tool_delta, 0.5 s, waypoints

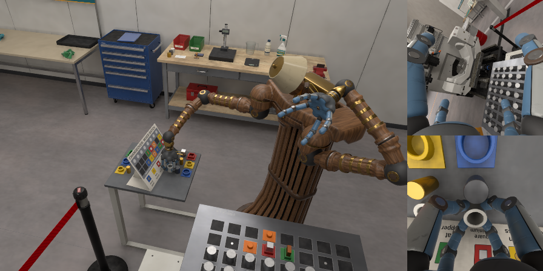R -196 1529 1605, 1 100 0, -84 0 -54, 38, tips 0 -29 178, 29 0 179, 0 29 179, -28 0 178. L 426 690 1014, -78 28 -56, -51 22 83, 195, tips 0 110 179, 110 0 179, 0 -110 179, -110 0 179. Base. Camera 2346, 2 61 79, 100 -3 0

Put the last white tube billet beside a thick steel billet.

R500500506500500500503t500499500i501500500m500501500r499500500 L500500499500500500500 B500500500
